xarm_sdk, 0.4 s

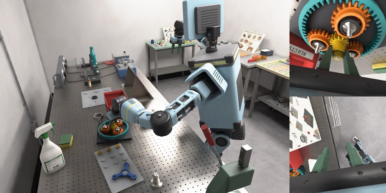R 367 -251 365, 19 -1 -98, -69 -72 -12, 41. L 539 431 76, 46 -15 -87, 29 96 -1, 27. Base. Camera -192 1319 833, 43 -78 -46, -89 -46 -5
right.set_servo_cartesian([367.1, -250.6, 365.4, -173.0, -8.2, -44.9])
right.set_gripper_position(319)
left.set_servo_cartesian([538.5, 431.0, 75.7, -179.6, 29.2, 163.3])
left.set_gripper_position(208)
base.move(0.0, 0.0, 0.0)

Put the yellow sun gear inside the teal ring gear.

right.set_servo_cartesian([367.2, -250.1, 365.4, -173.1, -8.2, -44.9])
left.set_servo_cartesian([538.3, 432.9, 66.0, -179.6, 28.9, 163.3])
left.set_gripper_position(140)
base.move(0.0, -0.2, 0.0)
